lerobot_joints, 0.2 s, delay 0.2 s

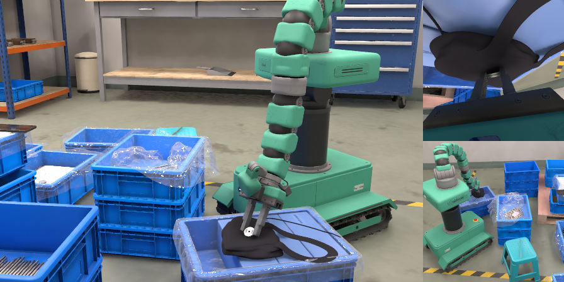R joints -67 30 23 21 3 -9 0, 513 340 253, 51 16 -85, -31 95 0, 28. Torso joints 49. Camera 1197 1221 812, -52 -81 -28, -84 54 0
{"j1.pos": -67.5, "j2.pos": 30.2, "j3.pos": 23.0, "j4.pos": 21.4, "j5.pos": 3.5, "j6.pos": -9.4, "j7.pos": 0.1, "grip.pos": 25, "t1.pos": 49.1}

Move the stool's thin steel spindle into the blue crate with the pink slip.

{"j1.pos": -67.1, "j2.pos": 30.4, "j3.pos": 22.5, "j4.pos": 21.3, "j5.pos": 3.2, "j6.pos": -9.5, "j7.pos": 1.0, "grip.pos": 40, "t1.pos": 49.2}
